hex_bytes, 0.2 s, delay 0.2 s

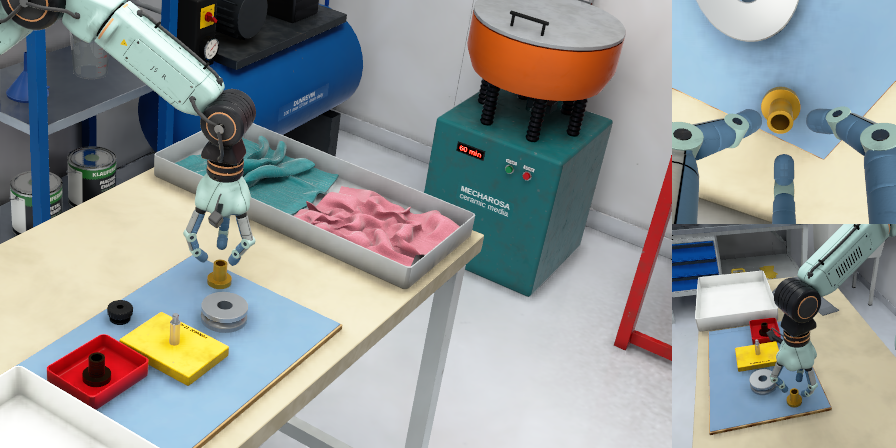R -87 1004 1556, 0 100 0, -84 0 54, 41, tips 0 -29 146, 25 14 147, -25 14 146. Camera 1078, 6 51 86, 99 -11 0

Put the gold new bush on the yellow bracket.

80E7ED87B800800800C8C8007FE8078047FE8027FC800802
